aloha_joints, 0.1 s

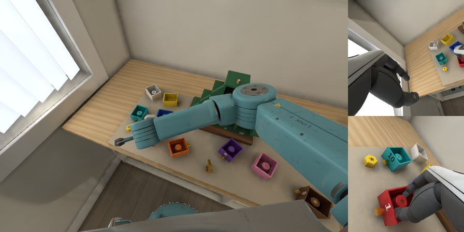R joints 78 3 -101 99 31 -93 107, 445 49 805, 0 0 -100, 100 -10 0, 15, tips 15 25 125, 15 66 126, 7 43 70. L joints 145 82 -83 137 107 -95 49, 329 291 1173, 0 -1 -100, -99 17 0, 18, tips 15 -24 124, 15 -70 126, 6 -43 74. Torso joints 268. Base. Camera 156 -8 1313, 59 -7 -81, -12 -99 0
[2.535, 1.440, -1.443, 2.397, 1.861, -1.660, 0.852, 0.19, 0.015, -0.024, 0.124, 0.015, -0.070, 0.126, 0.006, -0.043, 0.074, 1.354, 0.059, -1.763, 1.725, 0.539, -1.615, 1.861, 0.15, 0.015, 0.025, 0.125, 0.015, 0.066, 0.126, 0.007, 0.043, 0.070, 0.268, 0.000, 0.000, 0.000]

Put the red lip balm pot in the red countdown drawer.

[2.535, 1.440, -1.443, 2.397, 1.861, -1.660, 0.852, 0.19, 0.015, -0.024, 0.124, 0.015, -0.070, 0.126, 0.006, -0.043, 0.074, 1.360, 0.060, -1.757, 1.733, 0.545, -1.623, 1.859, 0.19, 0.015, 0.022, 0.125, 0.015, 0.069, 0.126, 0.007, 0.043, 0.069, 0.268, 0.000, 0.000, 0.000]
